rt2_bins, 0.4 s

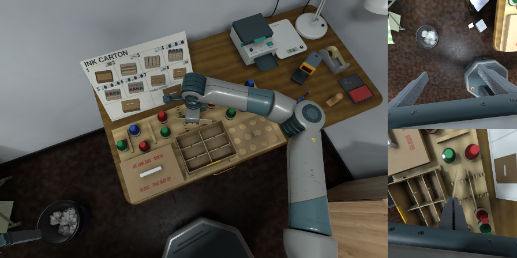R 649 -251 144, 0 0 -100, 85 -53 0, 2. L 498 393 299, 0 0 -100, 0 -100 0, 128. Base. Camera 358 -89 993, 28 -16 -95, -48 -88 1

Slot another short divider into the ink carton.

0 107 138 128 128 129 68 255 128 128 128 128 128 128 0 128 128 128
